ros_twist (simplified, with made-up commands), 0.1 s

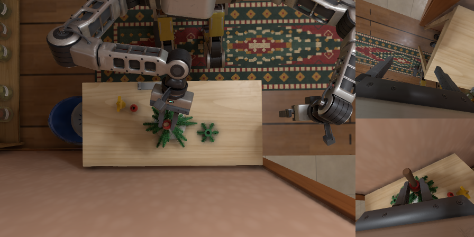R 481 -116 1015, 71 -23 -67, -31 -95 0, 26. L 476 318 923, 0 0 -100, 0 -100 0, 110. Camera 478 -62 1836, -1 -2 -100, 7 100 -3

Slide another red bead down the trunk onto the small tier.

right_twist: {linear: {x: 0.000, y: 0.000, z: 0.000}, angular: {x: 0.01, y: 0.04, z: 0.00}}
right_gripper: {position: 0.038}
left_twist: {linear: {x: 0.000, y: 0.000, z: 0.000}, angular: {x: 0.00, y: 0.00, z: 0.00}}
left_gripper: {position: 0.110}
